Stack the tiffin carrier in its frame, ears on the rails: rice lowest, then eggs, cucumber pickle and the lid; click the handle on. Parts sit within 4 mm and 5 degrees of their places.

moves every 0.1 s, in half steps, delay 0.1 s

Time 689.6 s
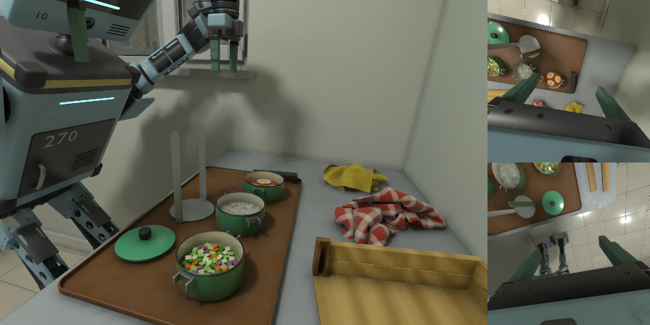C519 R432497350501600500467500405110e360456325 L490499439500600500532500595110e463469507

hold
B501498499
B503494498
B506488495
B509482493
B511476490
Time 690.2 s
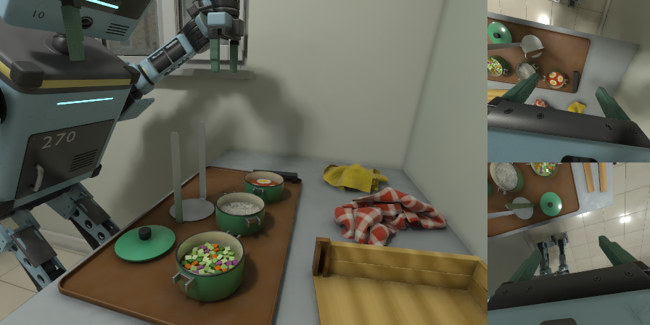C519 R432497345501600499466500406110e359455320 L490499433501600500534500594110e464469500

B513471488
B515468487
B517466487
B517465486
B517464485
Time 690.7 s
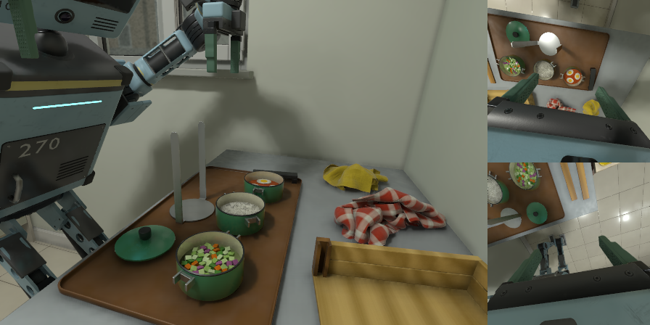C519 R429497322501600500462500408110e355456301 L492499407500600500538500592110e469469476

B517465486
B516467487
B514470488
B512474489
B510479491
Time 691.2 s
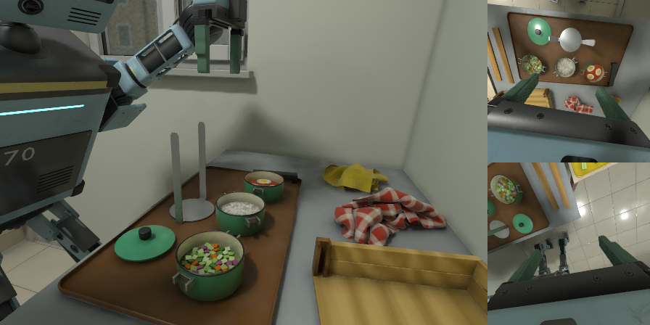C519 R424497299501600500457500410110e350456282 L491499381500600500542500591110e472469451

B508484493
B505490496
hold
hold
hold
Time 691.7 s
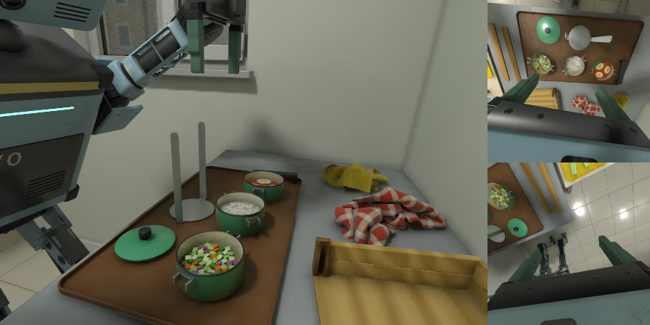C519 R423497293501600500456500410110e348456277 L491499374500600500544500590110e472469444

hold
hold
L506512501500496500460
L511524506500488500460
L517536506500468500460
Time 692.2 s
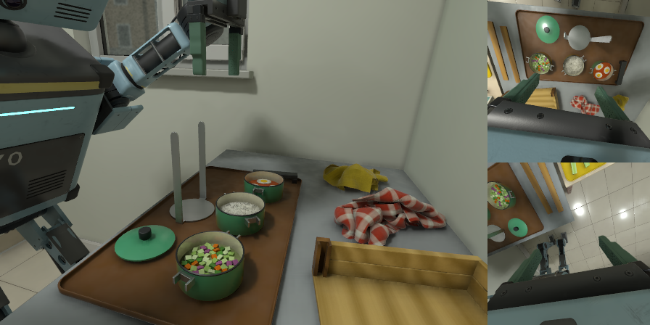C519 R423497293501600500456500410110e348456277 L492501375500600500540500592093e473470445

L519542507500450500460
L519544507500440500460
L519544507500438500462e502504512
L519542507500438500500
L519542507500438500500
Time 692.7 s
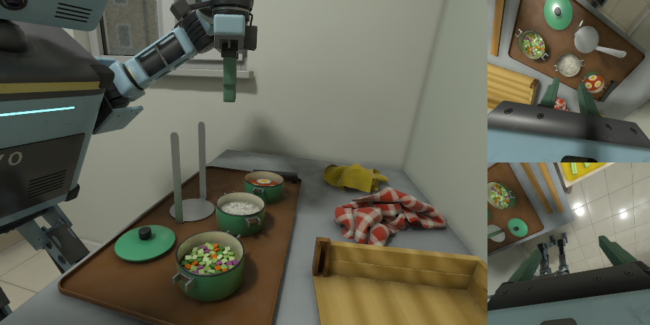C519 R423497293501600500456500410110e348456277 L497513377501600500488500599026e475472448

L521544507500438500500
L521542507500438500500
L519542509500438500500e513522508
L519542507500438500500e513524508
L519544507500438500500
